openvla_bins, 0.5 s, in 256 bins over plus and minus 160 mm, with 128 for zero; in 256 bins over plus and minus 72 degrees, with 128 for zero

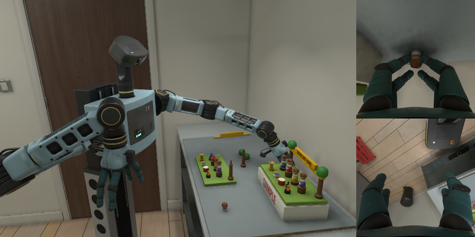R -154 195 670, 4 95 31, 41 -30 86, 112, tips 19 -66 131, 19 66 131, -19 66 131, -19 -66 131. L 549 228 1216, 59 79 18, 13 -31 94, 15, tips 19 15 131, 19 -16 131, -19 -12 130, -19 12 130. Base. Camera 652, -5 -95 -30

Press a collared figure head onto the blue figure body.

128 128 128 128 128 128 255 128 128 128 128 128 128 128 128 128 128 128 128 115 112 126 128 134 130 0 128 121 125 128 139 122 128 138 123 128 118 122 128 128 128
